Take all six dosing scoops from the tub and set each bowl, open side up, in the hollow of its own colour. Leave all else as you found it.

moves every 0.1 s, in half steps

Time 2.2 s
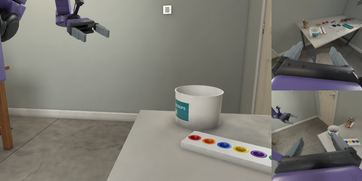C514 R468483380547538580587498451094e406469261 L464508488567533433427512432094e433434462

hold
L502500500
L508504499498498500500
L518510499498496500500
L530518497494494503500e501502508
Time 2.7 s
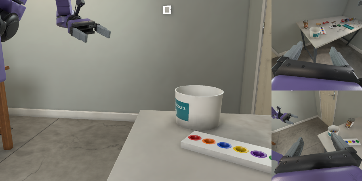C514 R468483380547538580587498451094e406469261 L465509488568532434428511432094e433434462

L544528495492490503500e500502512
L557538490491488506500e499504516
L568548484491484506500e501506518
L579556478491482510500e503508518
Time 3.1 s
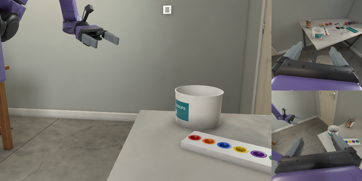C514 R468483380547538580587498451094e406469261 L474514486571531436432506427094e433435465

L586564469490480512500e504508522
L590572458491480516500e504510522
L590578446491482520500e504510524
L588582434494484523500e502510524
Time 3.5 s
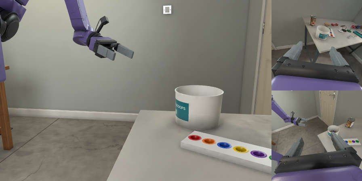C514 R468483380547538580587498450094e406469261 L491527479575533442440495420094e434437469

L584582421497484527500e502510524
L575580406499486529500e500510524
L565574394503490530500e500510522
L553564383505494532500e498510523
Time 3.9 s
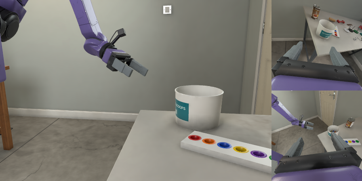C514 R468483380547538580587498450094e406469261 L504540463573544447448486416094e435439474

L542552377508498533500e496508523
L529538373510502533500e496508523
L517526373513506530500e494508523
L505512375515508528500e494508523
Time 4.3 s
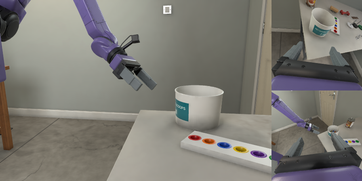C514 R468483380547538580587498450094e406469261 L509547445565557449450481415094e434441478

L494498383517510526500e494508521
L486486393516512524500e492508522
L480478404516514522500e492508522
L476474417513512518500
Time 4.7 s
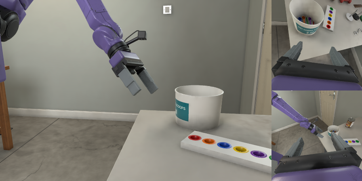C514 R468483380547538580587498451094e406469261 L507545425551571452447482417094e433442481

L476470429513512516500e494510521
L476470441512510512500e495510521
L475472451510510510500e495512521
L478476465508508509500
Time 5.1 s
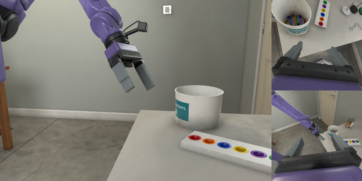C514 R468483380547538580587498451094e406469261 L503540415544578455444484419094e432442483

L483480474507506505500
L489486484505504503500
hold
hold
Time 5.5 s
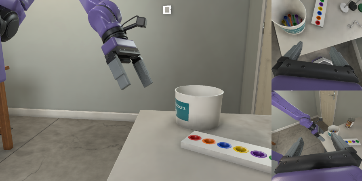C514 R468483380547538580587498451094e406469261 L501538413541580456442486420094e431443484

hold
hold
L507504493500500498497
L515508483
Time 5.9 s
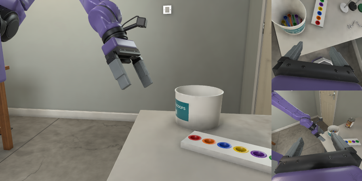C514 R468483380547538580587498451094e406469261 L501538412542580456442486420091e432443484

L531518466501500494500
L546526451500500490500
L562536437502502486500
L573542427501502484500
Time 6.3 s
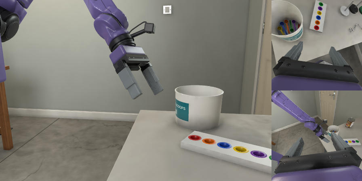C514 R468483380547538580587498450094e406469261 L508542406545578456442488420091e438440469

L581544425503502481500
L585544429501502480500
L582540435501502482500
L573534443501502484500
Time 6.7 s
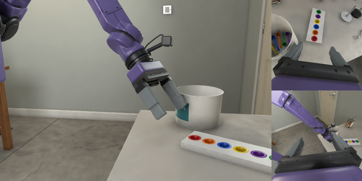C514 R468483379547538580587498450094e406469261 L523550392552573456439496421091e446443441

L556526458502500487500
L540518471500500490500
L522508484
hold
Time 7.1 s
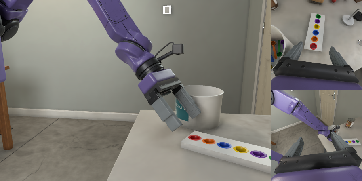C514 R468483380547538580587498450094e406469261 L529553387556571456439499421091e449449431

L504500499
hold
hold
hold
L502504498
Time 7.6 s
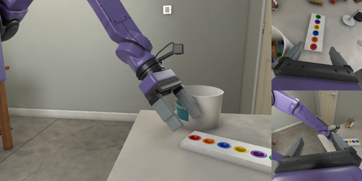C514 R468483380547538580587498450094e406469261 L529553387556571456439499421091e449449430

L506512497
L513524496
L519534495502500500500
L523540494
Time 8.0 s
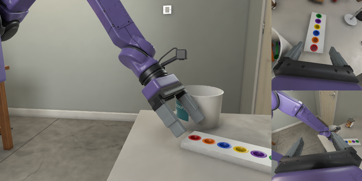C514 R468483380547538580587498450094e406469261 L531557386556571457439499421091e451452429

L521542494502498498500
L517536493
L513526494
hold
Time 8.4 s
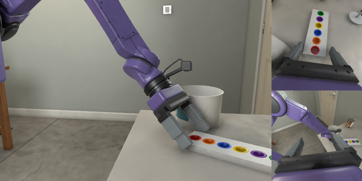C514 R468483380547538580587498450094e406469261 L534563385557570457440500420091e454458426

hold
L500500500
hold
hold
L500500500500500500480
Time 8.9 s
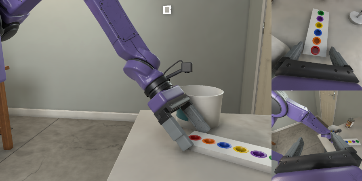C514 R468483380547538580587498451094e406469261 L534563385557570458440500420091e454459425

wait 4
L500500500500500500495
hold
hold
L495500505
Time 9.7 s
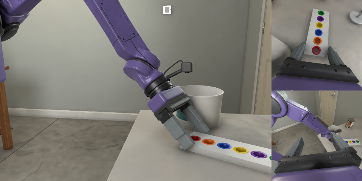C514 R468483380547538580587498451094e406469261 L534563385557570458440500420076e454459425

L485500509500502502500
L469500518
L452500527
L435500535e477468496
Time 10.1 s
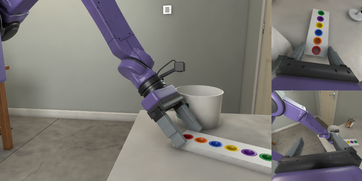C514 R468483380547538580587498451094e406470261 L529563388556570457439500421076e453456425

L424500541e477464510
L420500544e478464512
L420500544e477466510
L424500539e476470504
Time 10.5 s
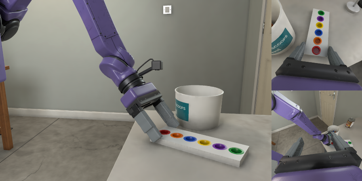C514 R468483380547538580587498451094e406469261 L517563395556571457439500421076e448450425

L433500536e480476501
L448500527e484482503
L465500518
L481500509
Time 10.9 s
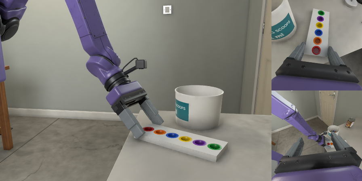C514 R468483380547538580587498451094e406469261 L508563400556570457439500421076e445447425

L491500506500500500512
hold
L498500500
hold
L500498500
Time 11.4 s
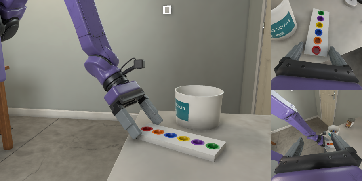C514 R468483380547538580587498451094e406469261 L507563400557570457439500421088e445447425

L502486502
L505466503
L507438505
L510412509500500500460
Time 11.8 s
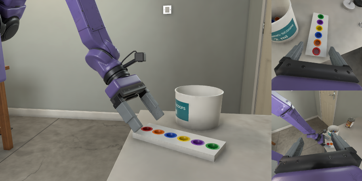C514 R468483380547538580587498451094e406469261 L508559400556570457439500421088e443444427

L510396510500500500460
L512392510500500500460
L509410507500500500478
L507432505
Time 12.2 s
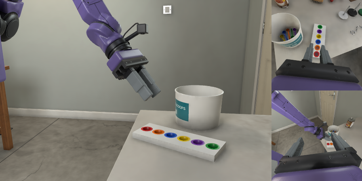C514 R468483380547538580587498451094e406469261 L510541402557570457439501420026e434434439

L505462503
L502482502
hold
hold
L500500500
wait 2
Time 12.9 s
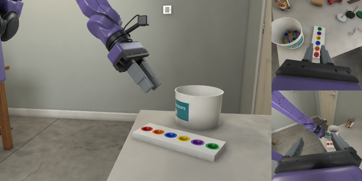C514 R468483380547538580587498451094e406469261 L510537402557570457439501421026e431432444

L503504495501500504500
L509508490503500506500
L515512483506500509500
L523514478510500510500
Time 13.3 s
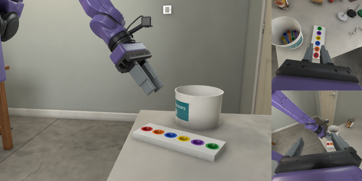C514 R468483380547538580587498450094e406469261 L512539401554573459439500421026e433433445

L528514475513498514500
L537512477515496518500e552540554
L545506488516492520500e557548563
L551500503516488522500e558556565
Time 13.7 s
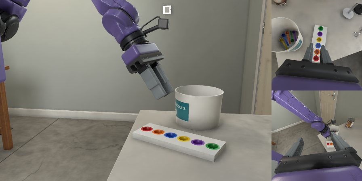C514 R468483380547538580587498450094e405469261 L518540397548581467441501419026e441439453

L556494521516484522500e554560566
L560490542516478522500e550566567
L557488561514474524500e544568566
L552488578513470526500e535566561
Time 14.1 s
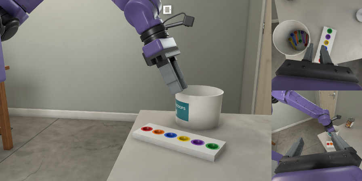C514 R468483380547538580587498450094e406469261 L528539404540589480452502413026e450449464

L541490586511468527500e528562556
L531492586508470525500e520554547
L521494578508474521500e515546540
L513498563505480517500e509534529
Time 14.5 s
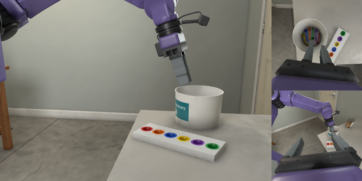C514 R468483380547538580587498450094e406469261 L533538418529595490467500406026e454459472

L507500541504486511500e505522517
L504500522
hold
hold
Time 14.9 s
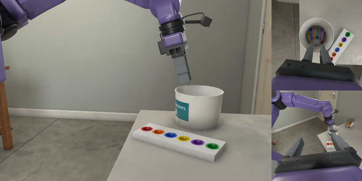C514 R468483380547538580587498451094e406469261 L534538422526596492471500404026e455462475

hold
hold
L504516501
L508534501
L516560499
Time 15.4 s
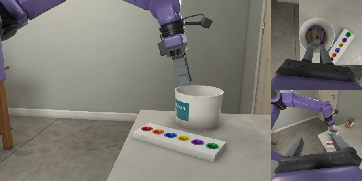C514 R468483380547538580587498451094e406469261 L534539422526596492471500404026e456462474

L520576499
L514576500
L505562503498498498500
L485536507
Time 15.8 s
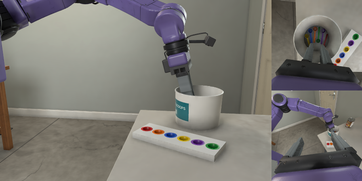C514 R468483380547538580587498450094e406469261 L537550422526596492471500404026e459468472

L469516511
L458504513
L456500514
L463500510
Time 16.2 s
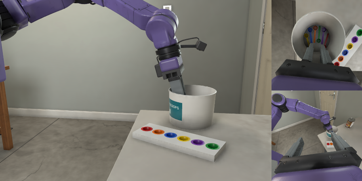C514 R468483380547538580587498451094e406469261 L531554424527596492472499404026e457467477

L473500507
L488500502
L500500500
L510500498
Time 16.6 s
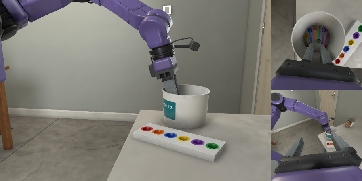C514 R468483380547538580587498451094e406469261 L528554425527596492472499404026e455466479

L511498496
L510484496500500502500
L508468497501500506500
L508444497504496513500
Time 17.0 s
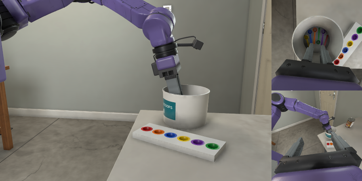C514 R468483380547538580587498450094e406469261 L530553425526596492472499404026e456466478

L509430494506494523500
L511432492508490533500
L512448488506490537500
L510470488506490534500
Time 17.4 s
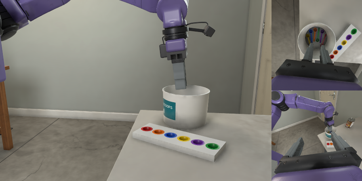C514 R468483380547538580587498450094e406469261 L532541424511599496477499403026e458464470

L509486490504494526500
L503496495503496516500
L502500498
hold
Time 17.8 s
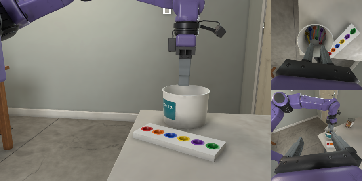C514 R468483380547538580587498450094e406469261 L533540422499600498480498402026e461467463

hold
hold
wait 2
L500516500
L500536500502502500500
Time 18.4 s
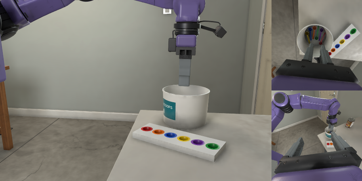C514 R468483380547538580587498451094e406469261 L533540422499600498480498402026e462467462

L500562500502504500500
L502580500502506500500
L502586500500506500500
L500582500500506500500
